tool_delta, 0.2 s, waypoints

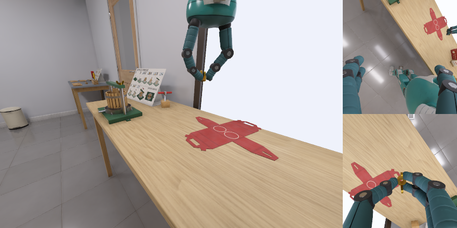R 73 13 285, -1 100 5, -100 0 -2, 6, tips 0 -12 145, 12 12 146, -12 11 146. L -401 -206 80, 33 88 35, 94 -33 -4, 126, tips 0 75 145, 12 -74 147, -12 -74 147. Base. Head 4 21. Camera 279, 0 36 93, 100 0 0

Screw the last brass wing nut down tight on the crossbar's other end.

R496526497501503501494t500511495i500491497m500493497 L500501500 B500500500
